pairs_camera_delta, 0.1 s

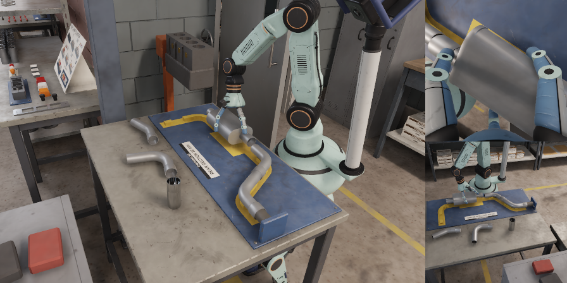R 86 -57 1408, 0 97 23, -49 -20 85, 132, tips 0 -85 146, 65 26 150, -62 26 149. Base. Camera 748, 4 -85 -53

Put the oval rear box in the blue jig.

position x=+1 y=-2 z=-2 rotation rx=+0.7 ry=-0.2 rz=+0.4 grip=-15 thumb thumb_x=+0 thumb_y=+0 thumb_z=+0 index index_x=-42 index_y=-9 index_z=+2 middle middle_x=+39 middle_y=-7 middle_z=+1 | base forward=+0 left=+0 turn_left=+0.0
